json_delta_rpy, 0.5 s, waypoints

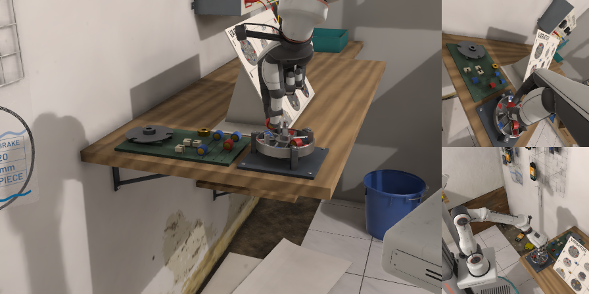R 541 15 108, 0 0 -100, 79 -62 0, 2, tips 22 50 176, 23 84 178, 9 64 90, -14 60 80, -31 59 73. Base. Camera -137 880 473, 65 -67 -37, -72 -69 -1

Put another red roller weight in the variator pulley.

{"arm": {"position": {"x": -0.5, "y": -0.8, "z": -14.0}, "rotation": {"roll": 0.1, "pitch": 0.2, "yaw": -0.1}, "grip": 0.00, "thumb": {"thumb_x": 1.0, "thumb_y": 12.5, "thumb_z": -3.8}, "index": {"index_x": 1.7, "index_y": -12.0, "index_z": -3.9}, "middle": {"middle_x": -0.1, "middle_y": -0.5, "middle_z": 0.4}, "ring": {"ring_x": -0.6, "ring_y": 1.2, "ring_z": -0.6}, "little": {"little_x": 0.3, "little_y": 0.0, "little_z": -0.6}}}
